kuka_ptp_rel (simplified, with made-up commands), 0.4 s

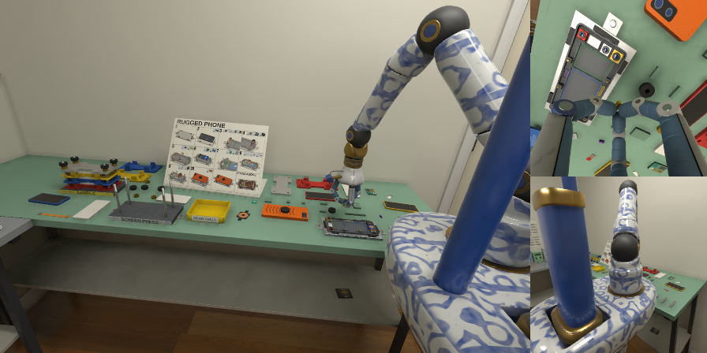R joints -39 35 -5 119 6 26 29, 390 224 61, 1 0 -100, 100 0 1, 3, tips 0 -12 133, 7 5 132, -7 5 133. Torso joints 589. Base. Camera -434 472 504, 92 4 -40, 7 -100 5

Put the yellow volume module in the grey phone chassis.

PTP_REL {A1 0.69, A2 1.93, A3 0.88, A4 3.64, A5 0.55, A6 -5.65, A7 -0.63}
GRIP(0.2)
